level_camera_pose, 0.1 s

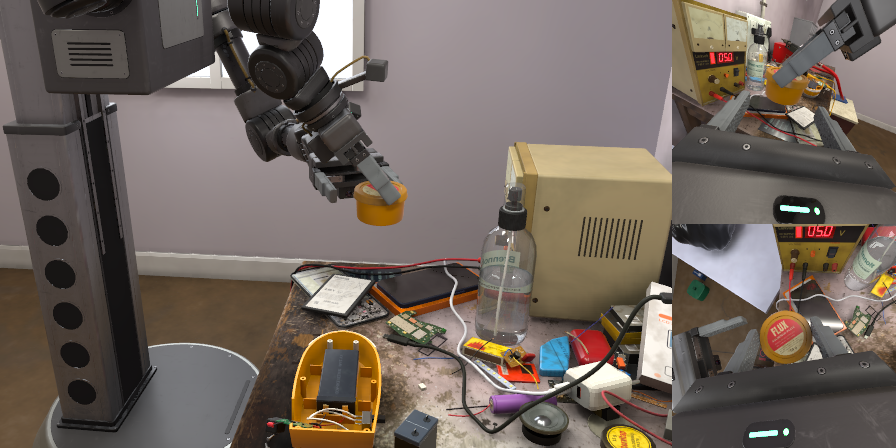R 62 274 823, 60 80 8, 14 0 -99, 71. L 41 307 889, 28 5 -96, -96 0 -28, 90. Camera 412, 0 38 93, 100 0 0
R516569456560580508514500401071 L510577472528505404404500472090

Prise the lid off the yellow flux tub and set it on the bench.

R516569456560580508514500401061 L511577470528505404404500472090
